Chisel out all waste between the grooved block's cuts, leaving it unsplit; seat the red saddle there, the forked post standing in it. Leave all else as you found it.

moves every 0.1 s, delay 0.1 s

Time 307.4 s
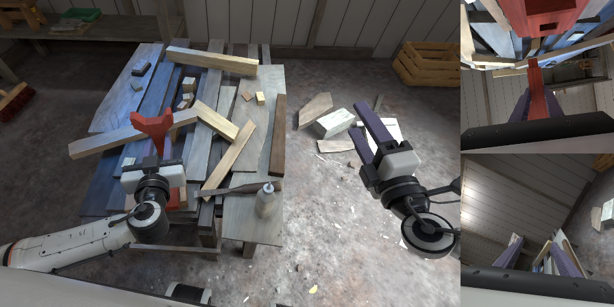C551 R574586347495500600528596502075e630549242 L453611355485520597401500484033e393591263 E510552

hold
L500499500
hold
L500499500
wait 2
B496500500
B483500500
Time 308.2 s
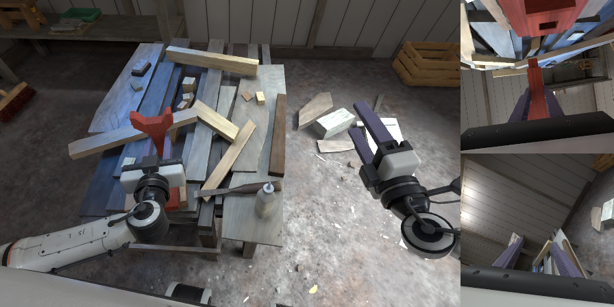C551 R574586347495500600528596502075e630548242 L453610355485520597401500484033e393591263 E510552

B467500499
B455500499
B452500500
B457500500
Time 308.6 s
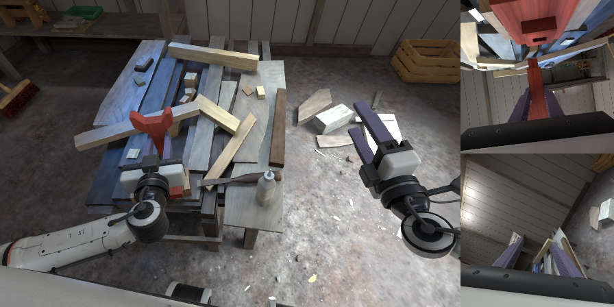C551 R574586347495500600528596502075e630548242 L453610355485520597401500484033e393591263 E510552

B470500500
hold
hold
hold
